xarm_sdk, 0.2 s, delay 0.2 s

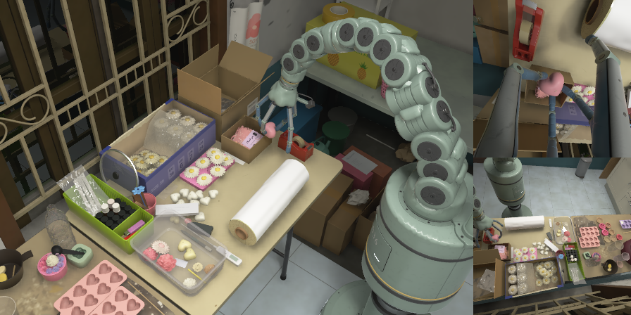R 373 -457 875, 21 -9 -97, 97 13 20, 40, tips 0 -26 191, 102 -33 189, 15 21 191, -16 22 191, -102 -33 189. Camera 659 782 1977, -10 -71 -70, -99 12 2
arm.set_servo_cartesian([372.7, -457.3, 875.4, 168.6, 6.3, 96.2])
arm.set_gripper_position(187)
arm.move_thumb(0.0, -25.7, 191.2)
arm.move_index(102.3, -33.2, 189.0)
arm.move_middle(15.0, 20.7, 191.1)
arm.move_ring(-16.2, 22.3, 191.3)
arm.move_little(-102.3, -33.2, 189.1)

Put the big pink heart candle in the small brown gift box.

arm.set_servo_cartesian([391.4, -497.0, 856.0, 168.1, 3.6, 95.7])
arm.set_gripper_position(118)
arm.move_thumb(0.0, -14.4, 187.4)
arm.move_index(102.4, -33.2, 188.9)
arm.move_middle(9.1, 9.7, 187.2)
arm.move_ring(-8.3, 15.4, 188.4)
arm.move_little(-102.4, -33.2, 189.0)
